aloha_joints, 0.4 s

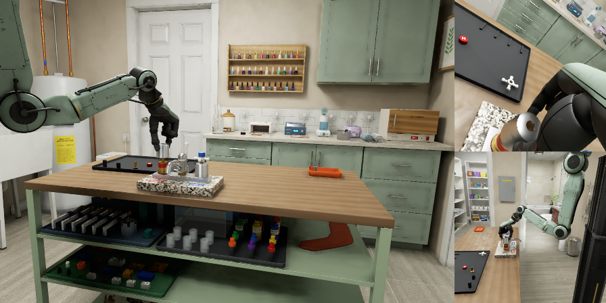R joints 24 -1 114 15 -79 -23, 533 -124 976, 1 0 -100, 100 1 1, 26, tips 19 25 148, 20 86 150, 8 54 76, -14 51 67. Torso joints 796. Base. Camera -340 -804 1143, 89 42 -17, 43 -90 2
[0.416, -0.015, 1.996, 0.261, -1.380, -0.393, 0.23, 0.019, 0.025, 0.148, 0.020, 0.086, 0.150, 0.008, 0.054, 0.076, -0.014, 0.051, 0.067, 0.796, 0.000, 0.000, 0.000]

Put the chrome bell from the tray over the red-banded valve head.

[0.414, -0.038, 1.909, 0.263, -1.273, -0.421, 0.09, 0.021, 0.044, 0.144, 0.022, 0.067, 0.146, 0.008, 0.054, 0.076, -0.014, 0.050, 0.068, 0.797, 0.000, 0.000, 0.000]
